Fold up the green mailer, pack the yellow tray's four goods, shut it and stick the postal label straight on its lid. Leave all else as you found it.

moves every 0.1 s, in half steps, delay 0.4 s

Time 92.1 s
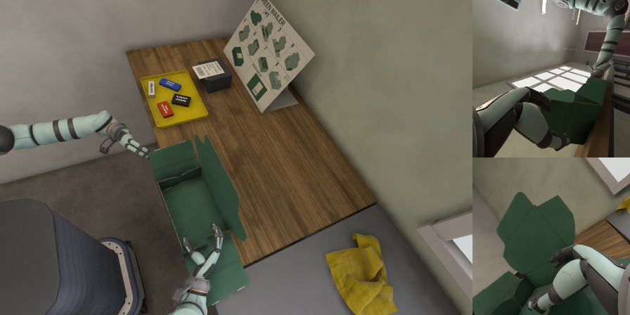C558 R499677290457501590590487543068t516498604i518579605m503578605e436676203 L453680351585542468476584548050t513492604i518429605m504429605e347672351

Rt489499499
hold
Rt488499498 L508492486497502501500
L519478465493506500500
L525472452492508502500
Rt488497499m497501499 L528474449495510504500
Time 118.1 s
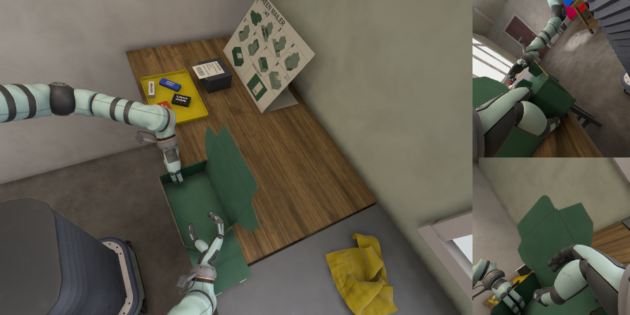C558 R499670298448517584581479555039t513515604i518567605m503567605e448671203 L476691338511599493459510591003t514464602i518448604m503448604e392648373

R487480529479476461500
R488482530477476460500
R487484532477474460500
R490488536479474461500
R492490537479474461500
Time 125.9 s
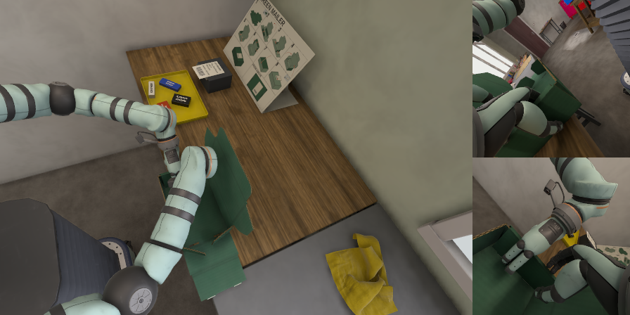C558 R492675339516599497465508593043t513514605i518565605m504574609e471632251 L477690338510599495458509591019t513470605i518439605m504438605e394647373

Rm500494498
Li500505499
hold
Lt500497499
hold
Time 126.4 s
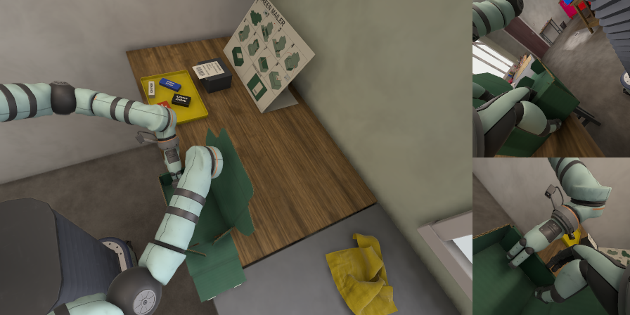C558 R493672337515599497462509592039t513514605i518565605m503566605e472631250 L476690338510599495458509591010t513465603i517443604m504442604e393647374

Li500503499m500501500
L497496493
hold
L498498496t500496499
hold
hold
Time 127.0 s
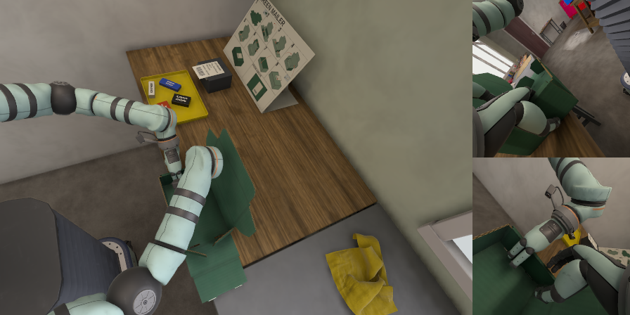C558 R493673337515599497462509592039t513514605i518565605m504565605e472631250 L476690338510599495458509590007t513464602i518445604m504443604e393647374

Li500504500
R500496493 Lm500501500
R500496484 Li500504499
R501498482 Lt500496499i500504499
R501502491 Li500504499m500501500
R499506497
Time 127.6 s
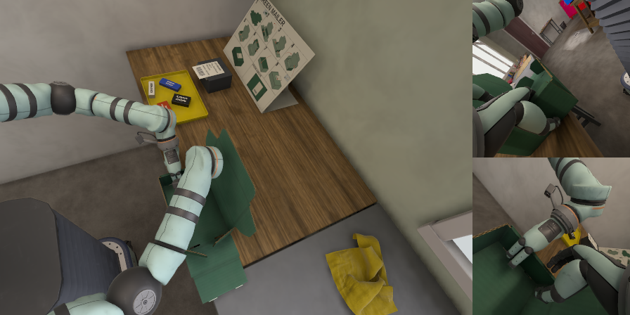C558 R493673337515599497462509592039t513514605i518565605m504565605e472631250 L476690338510599495458509590007t513464603i518445605m504443604e393647374

R499510497 L498500499t500495498
R500514496 Lt501494498i500504499m500501500
R501516494500502500500 L499500497
R502520492i500503500 L499502497m500501500
R504518493 Lt500494498i499505499
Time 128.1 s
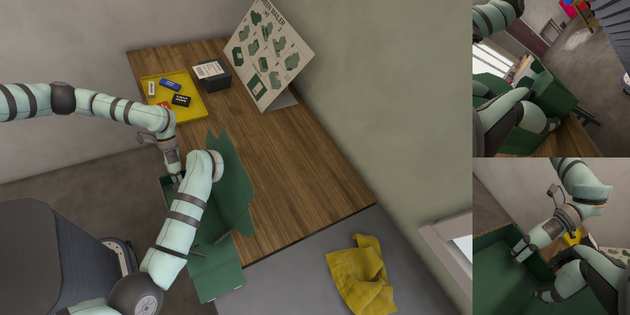C558 R493674335515599497462509592038t513514605i518563605m504565605e472633248 L476690338510599495458509590007t513464603i518446605m504444604e393647374

R504516493i500501500m500502501 Lm500501500
hold
L501500498i500506498
Rm500502501
R502512497496500500500
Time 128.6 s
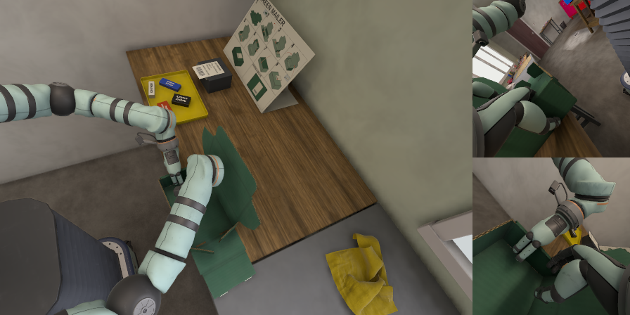C558 R494676335514599498462507592038t513514605i518565605m504564605e472634248 L476691337510599495458509590006t513463603i518445605m504445604e393647373

Rm499502501
Lt502487495i500511497m500504499
Rm499502502 Lt503477488i500518493m500508497
L501500498502500501500t504474486i499519492m500508497
L501500498505500503500i499520492m500508497
L501502498509502505500
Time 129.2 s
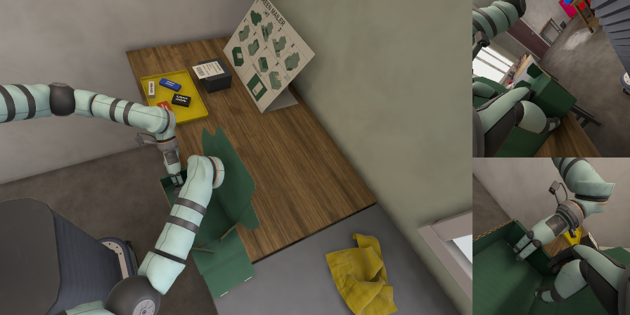C558 R494677334514599499462506592038t513514605i518565605m503564605e472634247 L476691337510599495458509590005t513463603i517446605m504445604e393647373

L502502497514502508500
Rm500503501 L500504496515500509500
L499504497515500509500
L499504497512500507500
L498506499507500504500
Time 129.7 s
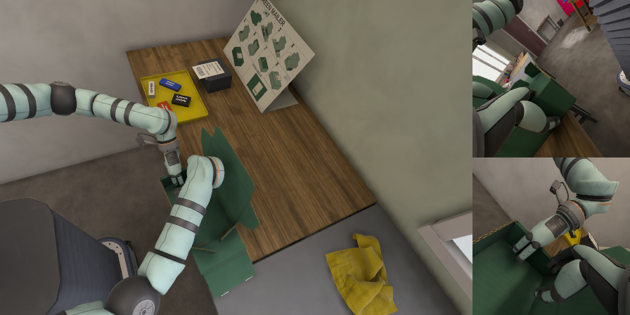C558 R494676334514599499462506592038t513514605i518565605m503564605e472634247 L476691337506600501459501591003t514463603i519446605m503447604e396645373

Lt503473485
hold
hold
R504482493t500495500i500505500m500508501 L497502498
R505454484496504500500t500489499i500511500m500516500 L498500496
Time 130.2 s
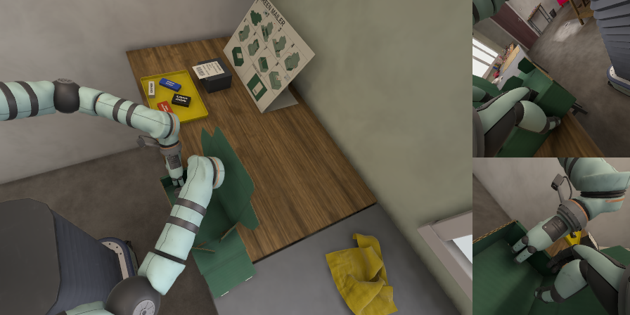C558 R494677334514599499462506592038t513514605i518565605m503565605e472634247 L476691337502600510458492590003t514463604i520447605m503448604e398643373

R497456466499522502500t500484500i500515500m500516499 L494498494502504501500
R490478443503540502500t500485500i500513500m500512499 L490498494502508501500
R488488432507546504500i500508500 L488500493500510500500
R486490431507548504500m500502500 L490500494500510500500
R488494432505548503500 L491500495500508500500
R491494438504546505500 L491500495500508500500
